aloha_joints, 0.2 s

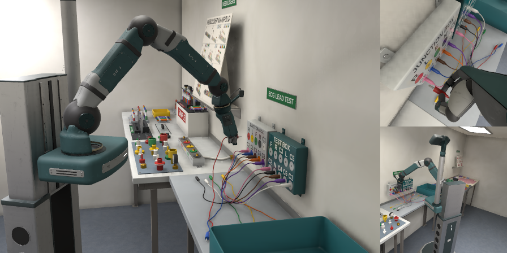R joints -42 32 97 36 117, 486 416 186, -2 71 -71, 32 -67 -67, 1, tips 18 35 106, 19 55 108, 7 45 63. Torso joints 673. Base. Camera 652 -1091 575, -21 95 -22, 98 22 0
[-0.735, 0.562, 1.698, 0.636, 2.049, 0.01, 0.018, 0.035, 0.106, 0.019, 0.055, 0.108, 0.007, 0.045, 0.063, 0.673, 0.000, 0.000, 0.000]

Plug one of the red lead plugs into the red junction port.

[-0.725, 0.580, 1.661, 0.655, 2.039, 0.00, 0.019, 0.041, 0.104, 0.020, 0.049, 0.104, 0.007, 0.045, 0.064, 0.673, 0.000, 0.000, 0.000]
